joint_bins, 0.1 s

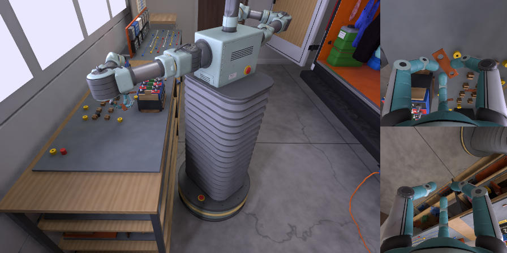R joints 121 85 -109 125 -122 121 108, 329 -421 232, 0 0 -100, 33 94 0, 34, tips 0 -25 146, 22 12 147, -22 12 147. L joints 94 95 -102 129 -128 103 90, 280 455 124, -2 2 -100, 5 100 2, 23, tips 0 23 133, 15 -10 131, -15 -10 131. Torso joints 377. Base. Camera -625 749 729, 60 -49 -64, -63 -78 1

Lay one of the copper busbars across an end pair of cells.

128 128 128 128 128 128 128 62 128 128 128 128 128 128 128 128 128 129 113 132 129 131 130 124 16 128 128 128 128 128 128 128 128 128 128 128 128 128
